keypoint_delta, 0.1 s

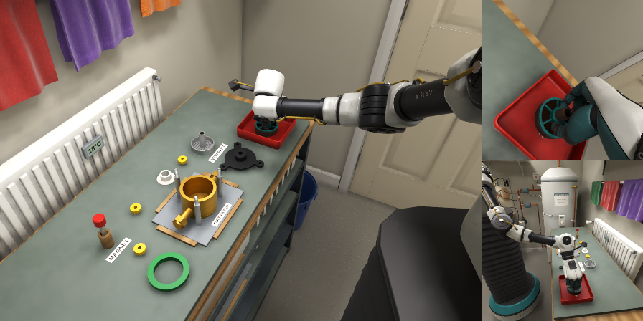R 94 699 953, 0 100 0, 24 0 97, 14, tips 15 27 124, 15 67 125, 6 43 73, -10 40 65, -21 39 59. Base. Camera 756, 1 67 74, 100 -2 0

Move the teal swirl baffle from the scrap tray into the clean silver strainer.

R500499500502500513496500487t501511498i502490498m500500497r500500497l501500497 B500500500
